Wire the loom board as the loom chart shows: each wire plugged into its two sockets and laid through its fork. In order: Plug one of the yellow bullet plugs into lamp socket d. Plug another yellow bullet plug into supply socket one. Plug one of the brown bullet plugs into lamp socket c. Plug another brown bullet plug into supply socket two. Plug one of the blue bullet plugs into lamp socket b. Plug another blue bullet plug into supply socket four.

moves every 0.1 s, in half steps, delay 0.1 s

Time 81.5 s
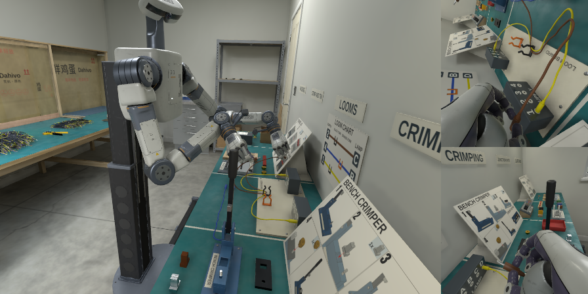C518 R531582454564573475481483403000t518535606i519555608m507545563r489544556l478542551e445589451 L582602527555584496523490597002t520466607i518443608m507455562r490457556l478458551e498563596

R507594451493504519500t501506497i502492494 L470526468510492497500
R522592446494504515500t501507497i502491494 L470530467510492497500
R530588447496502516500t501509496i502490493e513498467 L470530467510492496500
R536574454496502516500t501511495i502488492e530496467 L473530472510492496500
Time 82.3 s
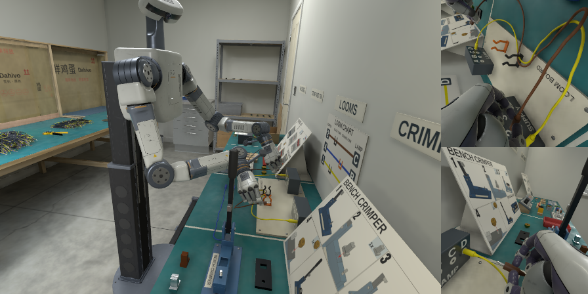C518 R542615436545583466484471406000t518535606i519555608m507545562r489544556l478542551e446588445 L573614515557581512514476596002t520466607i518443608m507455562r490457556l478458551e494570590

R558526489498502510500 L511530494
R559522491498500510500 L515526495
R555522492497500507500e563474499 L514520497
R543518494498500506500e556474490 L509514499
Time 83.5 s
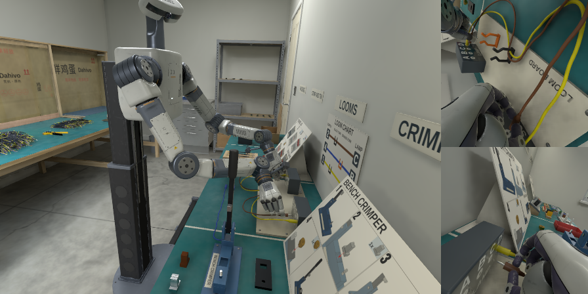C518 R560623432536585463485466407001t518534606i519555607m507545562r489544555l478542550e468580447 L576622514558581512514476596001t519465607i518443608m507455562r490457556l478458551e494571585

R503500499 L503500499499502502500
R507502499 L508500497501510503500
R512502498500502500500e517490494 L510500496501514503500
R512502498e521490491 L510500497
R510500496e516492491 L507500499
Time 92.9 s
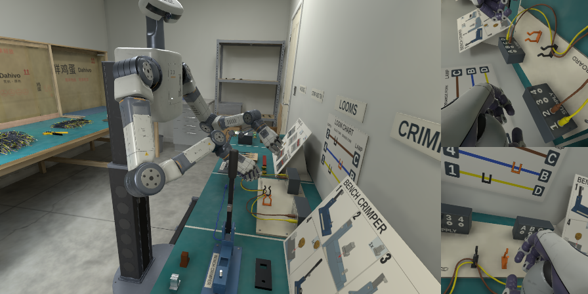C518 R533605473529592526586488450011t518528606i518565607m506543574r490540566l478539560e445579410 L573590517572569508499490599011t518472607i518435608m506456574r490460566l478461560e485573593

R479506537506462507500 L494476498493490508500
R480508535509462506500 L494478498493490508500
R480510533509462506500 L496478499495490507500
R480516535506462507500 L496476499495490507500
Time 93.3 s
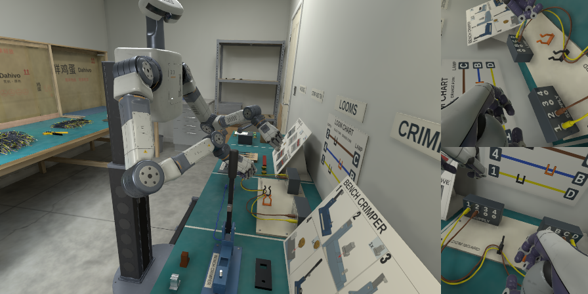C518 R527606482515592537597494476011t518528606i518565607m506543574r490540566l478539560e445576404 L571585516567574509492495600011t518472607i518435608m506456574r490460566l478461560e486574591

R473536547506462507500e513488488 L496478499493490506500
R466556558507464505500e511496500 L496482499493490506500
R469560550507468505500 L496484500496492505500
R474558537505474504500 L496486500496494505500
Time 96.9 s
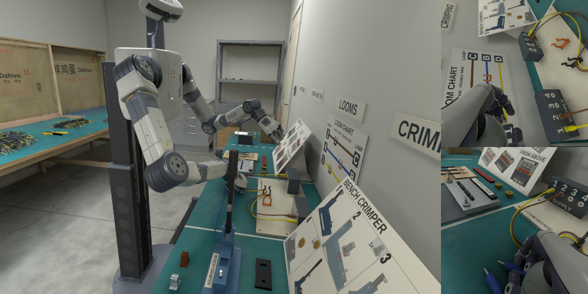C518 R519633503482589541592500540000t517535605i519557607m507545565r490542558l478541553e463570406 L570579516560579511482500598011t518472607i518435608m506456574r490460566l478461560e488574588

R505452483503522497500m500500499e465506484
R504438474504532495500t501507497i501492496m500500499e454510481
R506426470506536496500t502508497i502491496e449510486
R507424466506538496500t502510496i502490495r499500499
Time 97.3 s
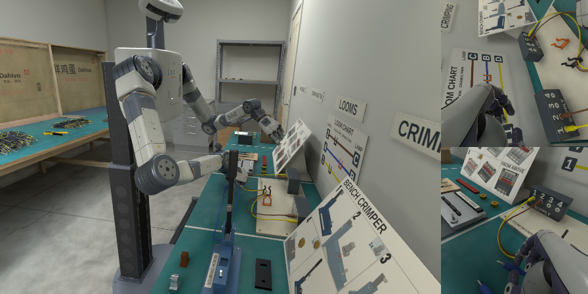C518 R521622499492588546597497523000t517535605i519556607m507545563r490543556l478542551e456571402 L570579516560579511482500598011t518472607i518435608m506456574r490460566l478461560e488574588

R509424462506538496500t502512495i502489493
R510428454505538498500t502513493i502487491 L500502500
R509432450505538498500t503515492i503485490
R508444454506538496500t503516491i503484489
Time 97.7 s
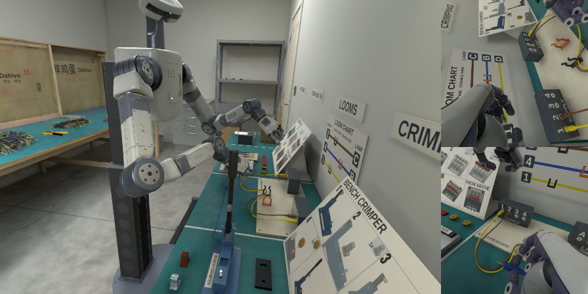C518 R523605490508586550600494494000t517536606i520556608m507545563r489543556l478542551e446573400 L570579516560579511482500598011t518472607i518435608m506456574r490460566l478461560e488574588

R506458457506538496500
R504468463506538496500e472514510
R505472465506538496500 L498502499
R505474465506538496500 L486506497500492500500
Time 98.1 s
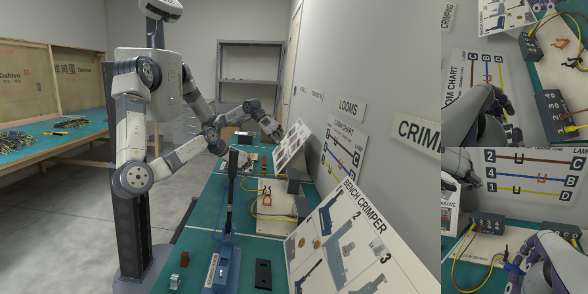C518 R525596481525583550594492466000t517536606i519556608m507545563r489543556l478542551e439575401 L569579516560579511482500598011t518472607i518435608m506456574r490460566l478461560e488574588

R504474463506538496500 L468514494500482500500e468526478
R503476460505538498500 L451522489500472500500
R504476458505538498500 L441528487500466500500
R506478457506538496500 L437530486498464499500
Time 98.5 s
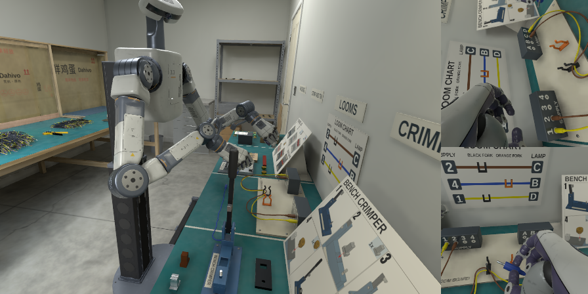C518 R527590472540580544580493441000t517536606i519556608m507545563r489543556l478542551e434579406 L562583515558579520467501594011t518472607i518435608m506456574r490460566l478461560e482579584

R506476457506538496500e492512525 L437530486498462499500
R507478455506538496500 L436530487500462500500
R508478454506538496500 L436530487500462500500e441522459
R507478455505538498500 L436530487500462500500e461512478
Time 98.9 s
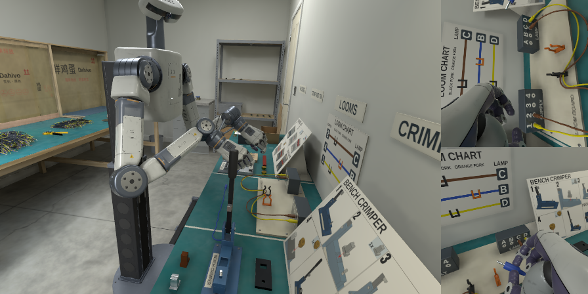C518 R529585462554577535560494420000t517536606i519556608m507545563r489543556l478542551e432582412 L548589513550580534442502582011t518472607i518435608m506456574r490460566l478461560e467586575

R506476457505540498500 L436532487500462500500e478506489
R509476456506540496500 L438530488500462500500e489504489
R509478456506538496500 L438532488500462500500e481506477
R509478456503538497500t503514493i503486490r500501500 L442532488498462499500
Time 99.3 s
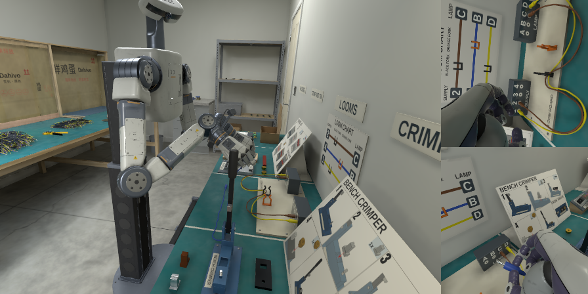C518 R531580452564574521534497406000t517536606i519556608m507545563r489543556l478542551e433585419 L533596510539580546422503562011t518472607i518435608m506456574r490460566l478461560e461588571

R506478457503536497500t503513494i503487491 L445530487497464501500
R504482467503528497500t502510496i502489493m500500499 L449532488499464502500
R504488478503520499500t502509496i502490493r500500499 L454536490500464500500
Rt502507497i501492494 L450554491500468500500
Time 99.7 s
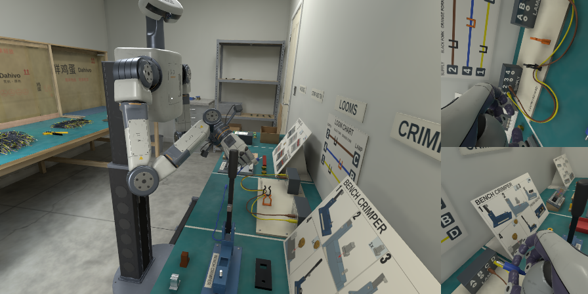C518 R532576443569572508512500401000t518535606i521556608m507545562r490543556l478542551e438586425 L521603508525581554408503538011t518472607i518435608m506456574r490460566l478461560e452590563

R501498496500504500500 L447570492500472500500
Ri500492495 L455572493500478500500e468500487
Ri500492495 L470562494499482502500
L482548497499486502500
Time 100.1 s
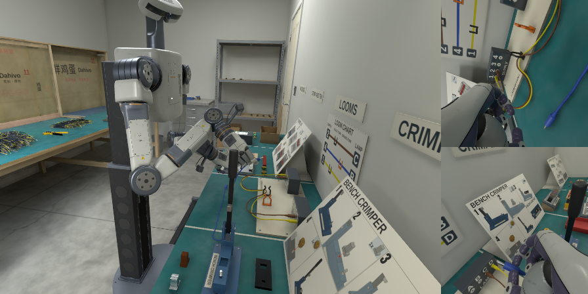C518 R532575442569572506508500400000t518535606i518556608m507545562r490543555l478542551e439587427 L511617507515581557402504520011t518472607i518435608m506456574r490460566l478461560e443590557

L490532498500490500500
L494516498
L498506499
hold
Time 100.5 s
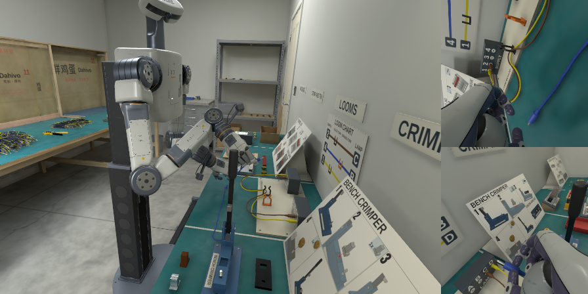C518 R533575442569572506508500400000t518535606i519556608m507545562r490543555l478542551e439587427 L509623506511581558401504514011t518472607i518435608m506456574r490460566l478461560e441590555

hold
L504516501497500490500
L507530503496502479500
L506534502495502481500
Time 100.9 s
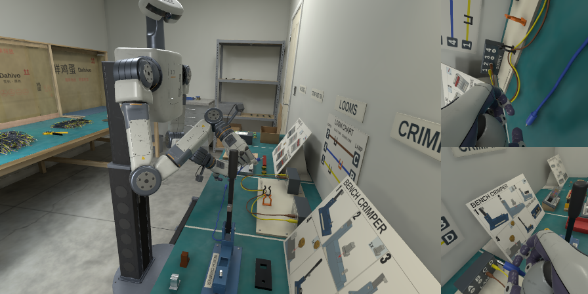C518 R533575442569572506508500400000t518535606i519556608m507545562r490543555l478542551e439587427 L509624506513581558401506514011t518472607i518435608m506456574r490460566l478461560e441590556

R499500502 L504530500496500488500
L502526501
L500522500501500498500
L494514500
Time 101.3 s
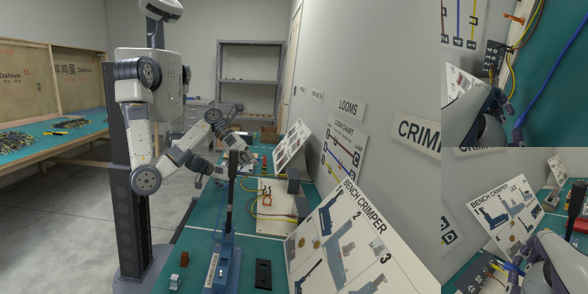C518 R533575442569572506508500400000t518535606i519556608m507545562r490543555l478542551e439587427 L510631507522580556402517514011t518472607i518435608m506456574r490460566l478461560e440590558

L488504502t500499500
L484500502500500506500t500497499i500503499m500500499r500500499l501499499
L484502502502500512500t500495498i500505498m501500497r500500497l501500497
L491504501503500519500t501494498i501506498l501500497
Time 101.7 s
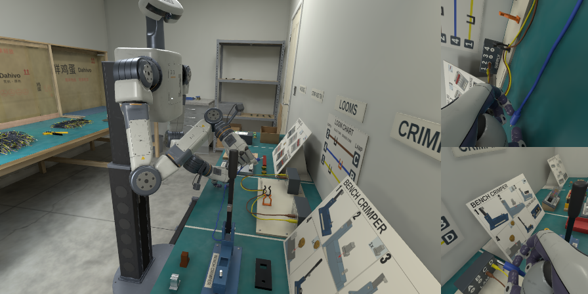C518 R532575442569572506508500400000t518535606i519556608m507545562r490543555l478542551e439587427 L508633507520580556402514514009t518470606i518436607m506456573r490460566l479461559e439590559

L496506500503500520500i501505498m500500497r500500497l501500497
Lt500497499m500500497r500500497l501500497
L500502500500500504500t499504501i499496502m500501503r500500502l500500502
L500500500t499505502i499495503r500499504l500500502
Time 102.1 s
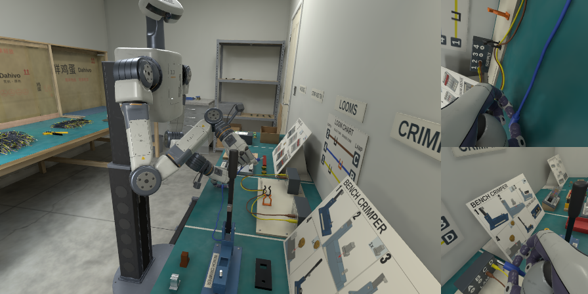C518 R533575442569572506508500400000t518535606i519556608m507545562r490543555l478542551e439587427 L507633507511581557401504514001t518465605i519440606m506456569r490460562l479461555e439590557

L500500500t500501501i500500501m500500504l500500503
Lt501496499i501505499m500499499r500499499l500499500
L500502500t501497499i501504498m500500497r500500497l500500498
Lt500498500i500502500m500500497
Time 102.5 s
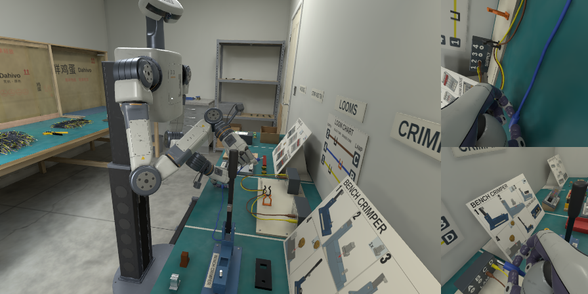C518 R533575442569572506508500400000t518535606i519556608m507545562r490543555l478542551e439587427 L506633507511581557401503514002t518466605i519440607m507457572r490459565l479460558e439590557

Li500501500m500500497r500500497l500500498
Lm500500497r500500497l500499498
Lt500499500m500500497
Lm500499498r500499498l500499499
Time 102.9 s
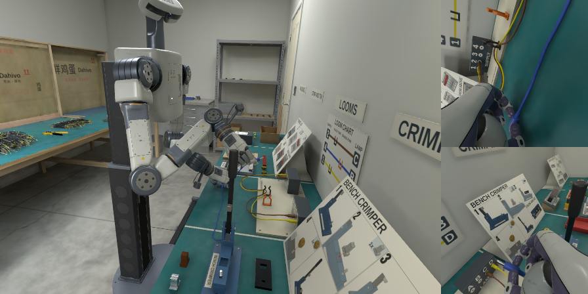C518 R532575442569572506508500400000t518535606i519556608m507545562r490543555l478542551e439587427 L506633507511581557401503514001t518465605i518441607m507457568r490460561l478460555e439590557

Ll500499499
Lt500498499i500502499m500499499r499499498l500499499
Li500503499m500499498l500500498
Li500502499m500500497r500499498l500500498
Lt500499500i500502500m500500499
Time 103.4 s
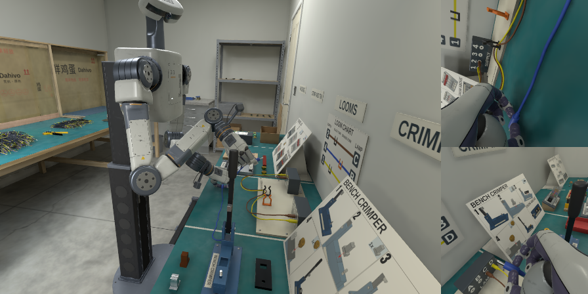C518 R533575442569572506508500400000t518535606i519556608m507545562r490543555l478542551e439587427 L506634507511581557401503514002t517465605i518441607m507455565r490458558l478459552e439590557

R503498499 Lt501496499i501504499r500499500l501500500
R506496496501500498500 L500498500t501493497i501507497
R509492493501502498500e510496491 L500494500t502490495i502510495m500500499r500500499
R511488489 L500490500t502489495l500499499
R513486488501502498500 L504476500500506500500t501493497i501506497m500500498r500499498
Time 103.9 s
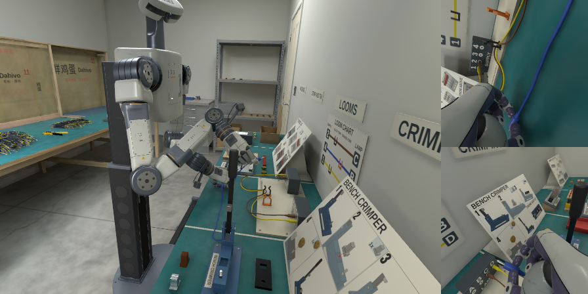C518 R534574442570571505508500400000t518535606i519556608m507545562r490543555l478542551e440586426 L506633507511581557401503514001t518465606i518442607m507455565r490458558l479459552e439590557

R514486486499504497500 L512456498500516500500e513502522
R516482487499504497500 L518436499498526499500e520502532
R519480486500504496500 L522422498498532499500e522502537
R522478483500504496500 L526414495497536501500e530500533
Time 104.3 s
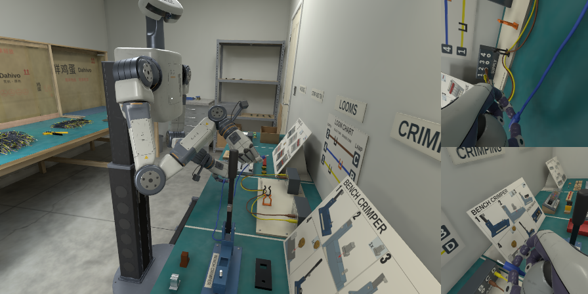C518 R537571439571570504505500400000t518535606i519556608m507545562r490543555l478542551e444586426 L509624507517582555403503525001t518465606i518442607m507455563r490457556l478458551e441590561

R523476479500504496500 L530412495497538501500t500491495i501508496
R526474478500506496500 L535412494497538501500
R526474478500506496500 L542416493498538499500t501489494i502510495
R529472477500506496500 L544422492498538499500t501488493i502511494
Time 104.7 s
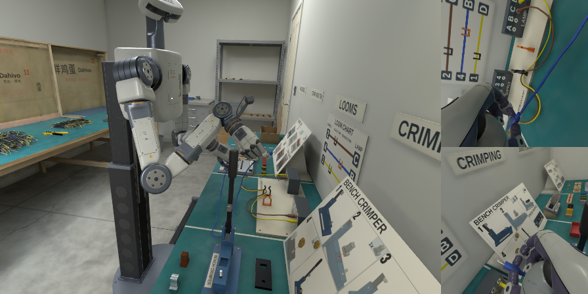C518 R542566434573568501502499400000t518535606i519556608m507545562r490543555l478542551e450584425 L516605505531583547414504551001t518464606i518442607m507455563r490457556l478458551e448590567

R529472477500506494500 L547424491497538501500t502486492i503513493
R529472477500506494500 L550426488497538501500t502484491i503514492e588486516
R527472476500506496500 L555428487497538501500t502482489i503516490e598478520
R527472474500506496500 L558430489497538501500
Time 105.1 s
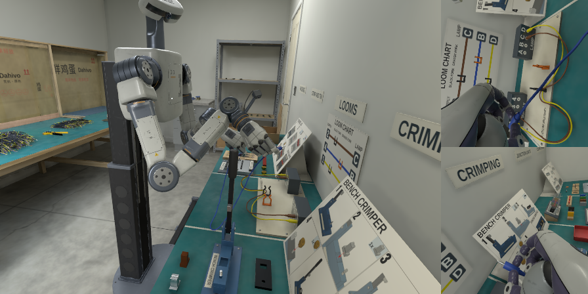C518 R548560429576565498498500400000t518535606i519556608m507545562r490543555l478542551e456582426 L526588502543583535432505573001t518464606i518442607m507455563r490457556l478458551e463588570

R527474474499506493500 L558428489497538501500
R527474474499508493500e527486491 L556430488497536501500i502516490
R526474474500508494500e527486491 L556430488496538500500
R526474472500508494500e525486493 L558434489496538500500
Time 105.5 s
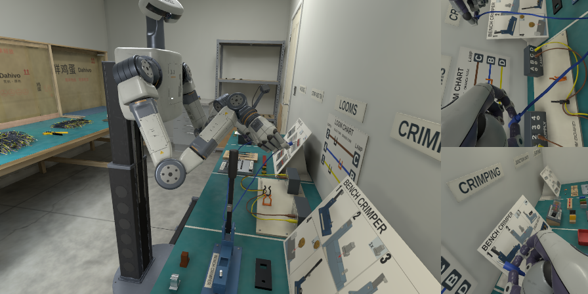C518 R554554424578562494492499400000t518535606i519556608m507545562r490543555l478542551e462579425 L539573499550584521455505589000t517464606i520442608m507455563r490457556l478458551e482582572

R525478471500506494500 L556440494497538501500
R523480470500504496500 L558446501497538501500
R518484471500504496500 L558452506497538501500
R516488472500504496500 L563460514497538501500
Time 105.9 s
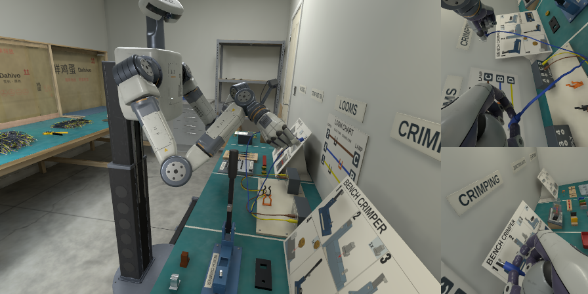C518 R560549417580559490488500401000t518535606i519556608m507545562r490543555l478542551e467576423 L552560498554584504482507598000t517464606i519441608m507455563r490457556l478458551e497573574

R511494472499504497500 L572464525496538500500
R508498475499504497500t502506498m500500501 L578472536495538502500e537460521
R505500476500504496500 L578486546497538503500e532462517
R504500478 L573496549497536501500
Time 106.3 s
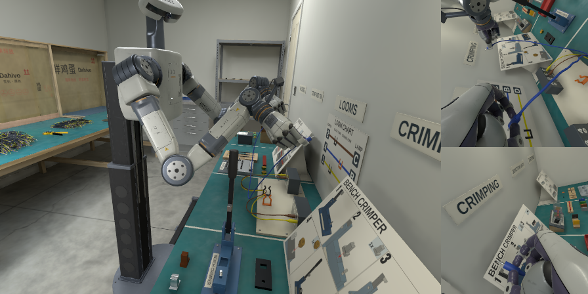C518 R563547411582556487485500401000t518535606i519556608m507545562r490543555l478542551e468575421 L567552502552585487510509599000t517464606i519441608m507455563r490457556l478458551e506563579

R503500482499502497500 L564500545496532499500
R501500486 L550500537498526499500
R502500490501502498500 L535500525500518500500t504484491i503515491
R502500494 L520500514500510500500t503489494i502511494m500499499l500500499
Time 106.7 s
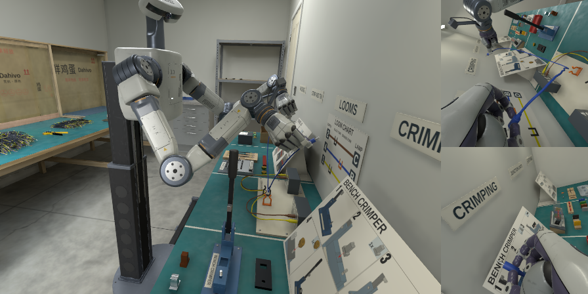C518 R563547407582555486483500401001t519535606i519556607m507545563r490543555l478542551e467575420 L580551511547584474533511594000t517464606i519441608m507455563r490457556l478458551e512556582

R501500496500502500500 Lt502492496i502508496
hold
Lt501491495
L500500500m500500501
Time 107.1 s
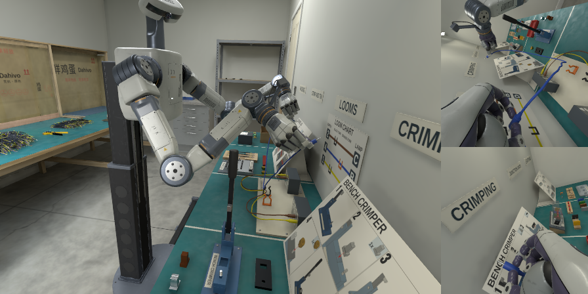C518 R564547406582555485482500402001t519535606i519556607m507545563r490543555l478542551e468575420 L583551513545584471537511592001t519464607i519442608m507454562r490457556l478458550e514554582

hold
hold
hold
hold
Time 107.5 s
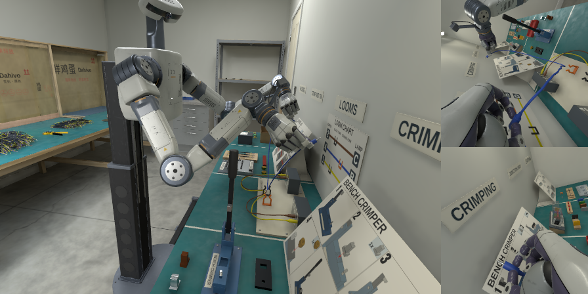C518 R564547406582555485482500402001t519535606i519556607m507545563r490543555l478542551e468575420 L583551513545584471537511592001t519464607i519442608m507454563r490457556l478458550e514554582

hold
hold
hold
hold
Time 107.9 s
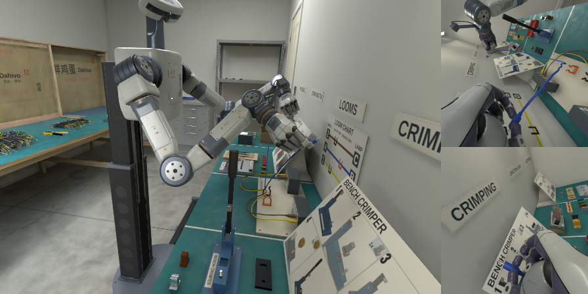C518 R564547406582555485482500402001t519535606i519556607m507545563r490543555l478542551e468575420 L583551513546584472537511592001t519464607i519442608m507454563r490457556l478458550e514554582

hold
hold
hold
hold
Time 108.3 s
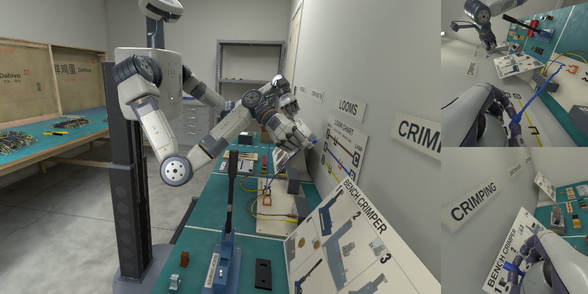C518 R564547406582555485482500402001t519535606i519556607m507545563r490543555l478542551e468575420 L583551513546584472537511592001t519464607i519442608m507454563r490457556l478458550e514554582

hold
L501500498
R501502496 L502502494
R504504491 L504504491
R504504489 L506504490
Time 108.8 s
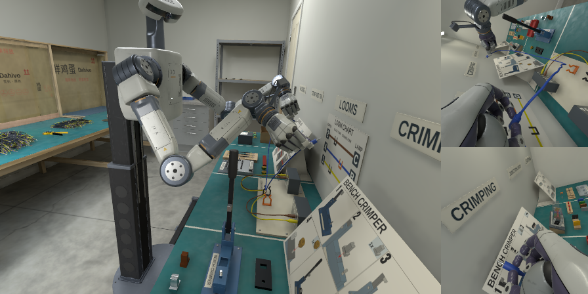C518 R564547406582555485482500402001t519535606i519556607m507545563r490543555l478542551e468575420 L583552512545584472537511592001t519464607i519442608m507454563r490457556l478458550e514554581

R504504489 L506504490
R506506490 L506504490
R506506491e498498488 L504506491
R506504491 L504506491
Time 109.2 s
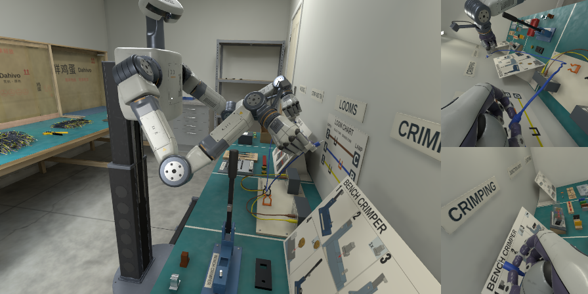C518 R565549403582555485482500402001t519535606i519556607m507545563r490543555l478542551e467575419 L585553510545584471537511592001t519464607i519442608m507454563r490457556l478458550e514553579

R504506489 L504506491
R503514493 L503514493
R501524498 L501524496
R499532502 L500532500
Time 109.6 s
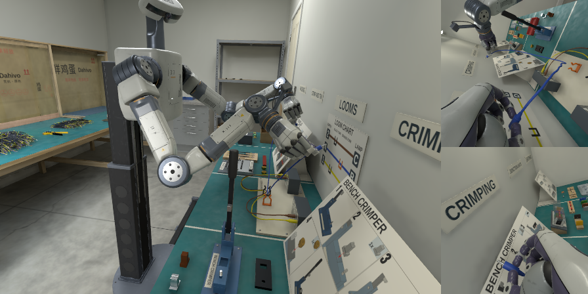C518 R566551402582555485482500402001t519535606i519556607m507545563r490543555l478542551e467575418 L585555508545584472537511592001t519464607i519442608m507454563r490457556l478458550e515554578

R500534500 L500534500
R500538500 L500536500
R500538500 L500540500
R500540500e479508498 L500540500
